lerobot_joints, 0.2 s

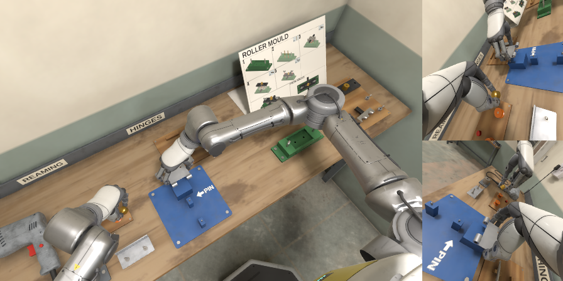R joints 75 37 -71 102 88 -52 -11, 605 58 96, 0 0 -100, 5 100 0, 67, tips 12 10 134, 26 94 135, 7 94 135, -11 47 60. L joints 58 81 -62 126 78 -46 15, 581 260 138, 0 0 -100, -67 74 0, 7, tips 16 -35 135, 16 -68 136, 7 -48 73, -11 -45 64. Torso joints 720. Camera 252 183 935, 41 -30 -86, -57 -82 2
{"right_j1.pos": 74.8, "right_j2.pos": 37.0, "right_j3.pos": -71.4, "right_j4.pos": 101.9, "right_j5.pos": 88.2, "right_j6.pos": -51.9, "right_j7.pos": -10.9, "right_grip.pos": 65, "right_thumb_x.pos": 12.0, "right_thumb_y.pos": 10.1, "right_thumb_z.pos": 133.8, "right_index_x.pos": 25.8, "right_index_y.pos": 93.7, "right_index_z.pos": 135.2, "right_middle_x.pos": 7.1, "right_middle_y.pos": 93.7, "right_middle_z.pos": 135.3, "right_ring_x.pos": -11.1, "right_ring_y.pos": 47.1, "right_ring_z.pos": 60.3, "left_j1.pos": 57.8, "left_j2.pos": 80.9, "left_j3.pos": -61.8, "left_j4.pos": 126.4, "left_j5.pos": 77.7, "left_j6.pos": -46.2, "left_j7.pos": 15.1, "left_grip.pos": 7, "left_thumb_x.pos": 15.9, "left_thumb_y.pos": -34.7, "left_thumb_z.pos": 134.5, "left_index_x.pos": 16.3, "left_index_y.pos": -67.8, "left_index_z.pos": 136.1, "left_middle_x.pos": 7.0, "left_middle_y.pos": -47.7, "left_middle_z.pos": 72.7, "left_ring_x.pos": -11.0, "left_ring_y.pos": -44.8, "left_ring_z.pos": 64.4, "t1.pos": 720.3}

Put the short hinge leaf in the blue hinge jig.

{"right_j1.pos": 73.4, "right_j2.pos": 36.4, "right_j3.pos": -72.4, "right_j4.pos": 103.5, "right_j5.pos": 85.6, "right_j6.pos": -50.7, "right_j7.pos": -8.6, "right_grip.pos": 51, "right_thumb_x.pos": 11.0, "right_thumb_y.pos": 24.1, "right_thumb_z.pos": 132.8, "right_index_x.pos": 24.7, "right_index_y.pos": 87.2, "right_index_z.pos": 135.3, "right_middle_x.pos": 6.6, "right_middle_y.pos": 86.0, "right_middle_z.pos": 134.5, "right_ring_x.pos": -11.0, "right_ring_y.pos": 47.2, "right_ring_z.pos": 60.4, "left_j1.pos": 57.9, "left_j2.pos": 80.8, "left_j3.pos": -61.8, "left_j4.pos": 126.4, "left_j5.pos": 77.7, "left_j6.pos": -46.3, "left_j7.pos": 15.1, "left_grip.pos": 0, "left_thumb_x.pos": 17.0, "left_thumb_y.pos": -39.9, "left_thumb_z.pos": 133.2, "left_index_x.pos": 16.6, "left_index_y.pos": -62.4, "left_index_z.pos": 134.8, "left_middle_x.pos": 6.9, "left_middle_y.pos": -47.8, "left_middle_z.pos": 72.9, "left_ring_x.pos": -11.0, "left_ring_y.pos": -44.8, "left_ring_z.pos": 64.5, "t1.pos": 720.4}
